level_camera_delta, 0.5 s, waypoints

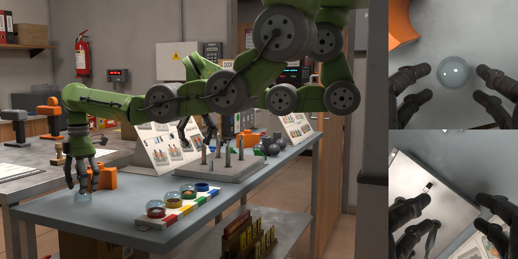R 2 245 1354, 0 100 0, -98 0 -20, 53, tips 19 -34 147, 18 35 147, -18 35 147, -18 -35 147. L -332 335 1146, 1 100 0, 66 0 -75, 54, tips 19 35 146, 18 -35 147, -18 -35 146, -18 34 146. Base. Camera 1241, 0 15 99, 100 2 0

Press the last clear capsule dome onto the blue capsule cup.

R500500500500500500499t500500500i500500500m500501500r500500500 L500527499500500500472t500486501i500514500m500513500r500487500 B500500500
